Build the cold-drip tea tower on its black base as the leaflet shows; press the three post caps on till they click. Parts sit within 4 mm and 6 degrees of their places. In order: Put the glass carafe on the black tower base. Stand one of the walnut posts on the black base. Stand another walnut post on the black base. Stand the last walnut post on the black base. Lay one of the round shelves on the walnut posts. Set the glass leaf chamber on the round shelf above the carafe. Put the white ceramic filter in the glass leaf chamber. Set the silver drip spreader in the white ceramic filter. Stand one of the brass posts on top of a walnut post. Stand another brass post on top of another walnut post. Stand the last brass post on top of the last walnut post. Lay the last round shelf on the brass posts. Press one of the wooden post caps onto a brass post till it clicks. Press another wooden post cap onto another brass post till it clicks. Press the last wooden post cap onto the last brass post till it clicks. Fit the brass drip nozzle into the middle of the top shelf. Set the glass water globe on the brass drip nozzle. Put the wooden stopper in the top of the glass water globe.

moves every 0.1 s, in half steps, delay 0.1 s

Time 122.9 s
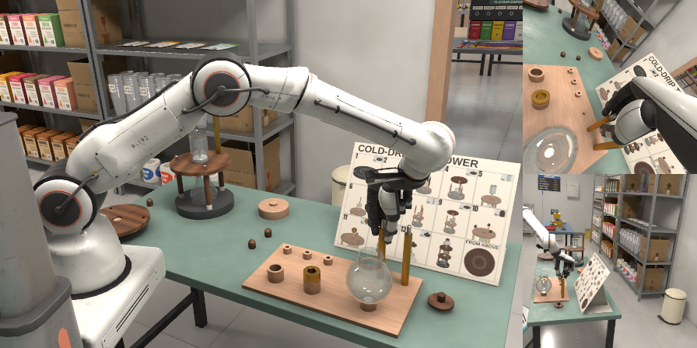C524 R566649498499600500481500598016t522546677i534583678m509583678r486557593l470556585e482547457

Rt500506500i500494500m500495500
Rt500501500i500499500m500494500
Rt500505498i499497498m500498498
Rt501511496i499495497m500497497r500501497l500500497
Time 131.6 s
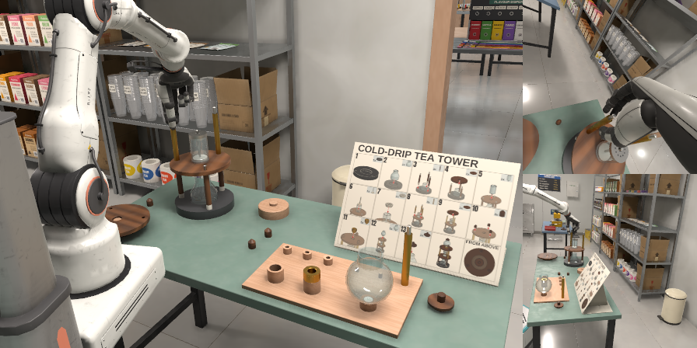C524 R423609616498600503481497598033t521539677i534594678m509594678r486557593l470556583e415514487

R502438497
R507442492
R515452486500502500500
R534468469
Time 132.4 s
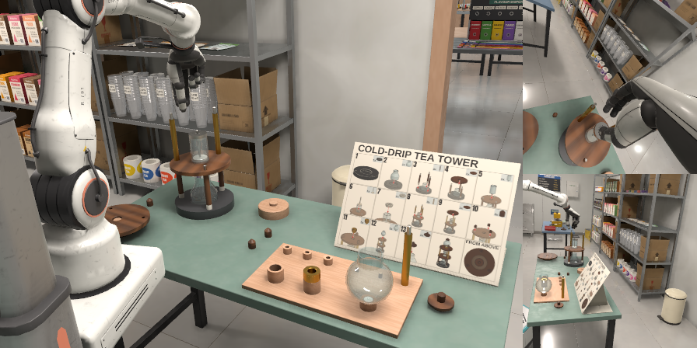C524 R437594605498600503485497599034t521539677i534594678m509595678r486557594l469555585e416510477

R585512429498506499500
R584514431
R584516431497506498500
R585518429497506498500
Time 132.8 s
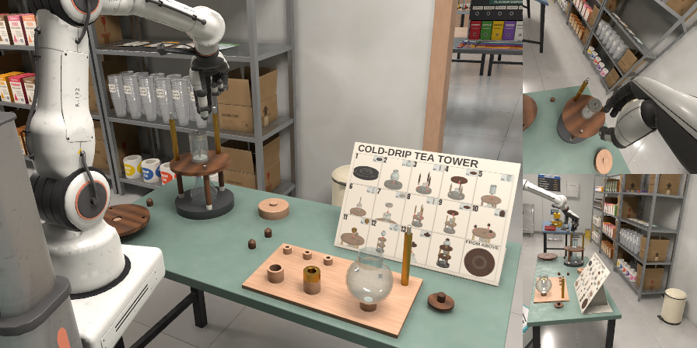C524 R455596590498600503488496599034t521539677i534594678m509595678r486557594l469555585e417508469

R583520428498506499500
R585520429498506499500
R584520431498506499500
R581522431497504498500
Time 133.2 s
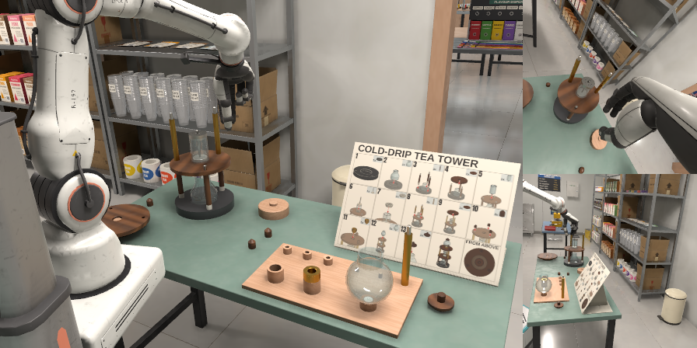C524 R474601575498600503493497600034t521539677i534594678m509595678r486557594l469555585e418508465

R582522430497506498500
R581522431
R581522431497504501500
R584524431496506500500
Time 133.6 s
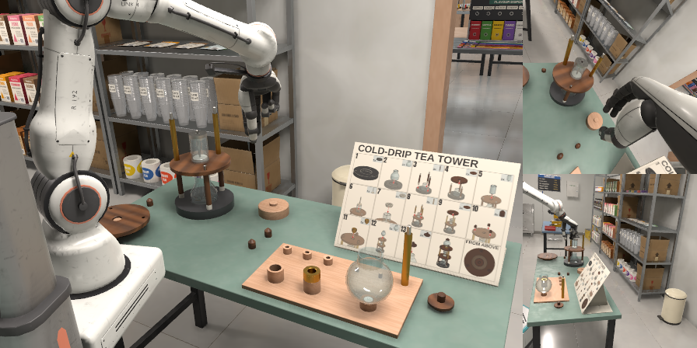C524 R491606560498600503496497600034t521539677i534594678m509595678r486557594l469555585e422508464

R583524432497506498500
R581526431498506499500
R581524431498506499500
R581524431498506496500
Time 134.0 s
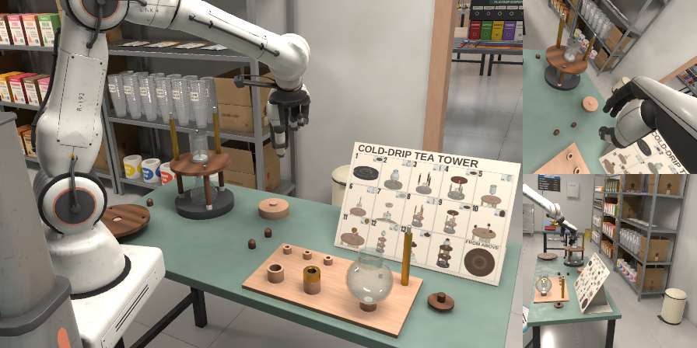C524 R510611545498600502501498600034t521539677i534594678m509595678r486557594l469555585e430510464

R580524433498506496500
R580524433498508499500
R582524434498508499500
R582524434497508498500
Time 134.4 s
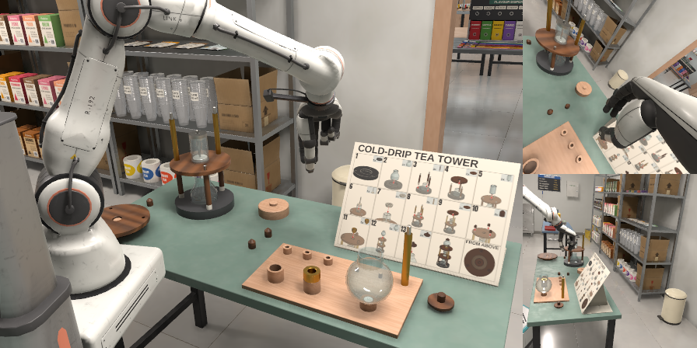C524 R528616531498600502506498600034t521539677i534594678m509595678r486557594l469555585e440513464

R583524432497508498500
R580522433499508497500
R580522433499508497500
R579522435498508499500
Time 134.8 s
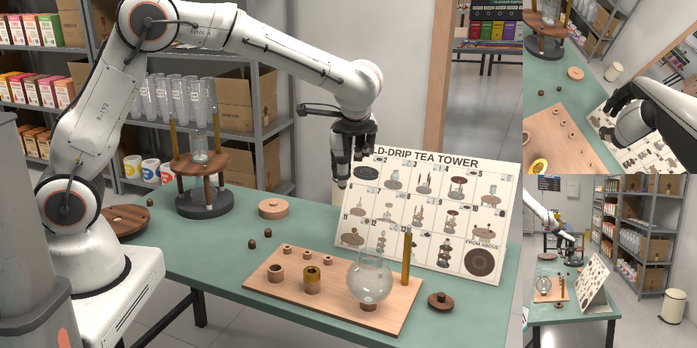C524 R546622516499600501512499599034t521539677i534594678m509595678r486557594l469555585e453519462

R582524434498508499500
R581524436499508497500
R581524436499508497500
R574524439499508497500
